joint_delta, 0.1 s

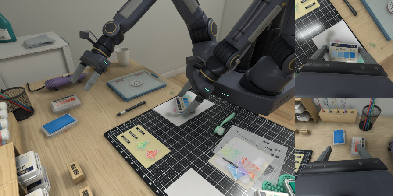R joints -16 45 -23 81 55 9 115, 720 -181 105, 76 16 -63, 20 -98 0, 83. L joints -30 30 -13 130 13 -5 146, 425 48 23, 45 -32 -84, -58 -81 1, 110. Torso joints 388. Camera 851 445 417, -47 -70 -54, -82 57 -3

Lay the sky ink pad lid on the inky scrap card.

L494495495500502505500500
